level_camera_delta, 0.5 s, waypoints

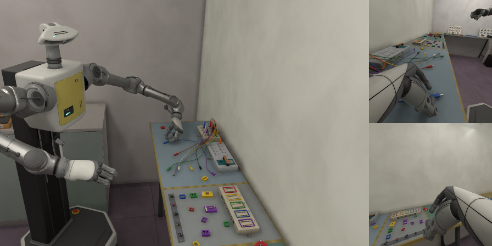R -221 620 861, 57 67 47, 81 -38 -44, 8, tips 17 33 122, 19 68 124, 7 46 80, -11 44 71. L -53 881 1624, -50 79 -36, -59 -1 81, 9, tips 17 -33 122, 19 -69 124, 7 -47 80, -11 -44 71. Base. Camera 901, 2 42 91, 100 -5 0

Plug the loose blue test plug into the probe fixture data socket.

R500500500500500500499t500500501m500500500r500500500 L490517492500500500499t500500500i500500500m500500500r500500500 B500500500
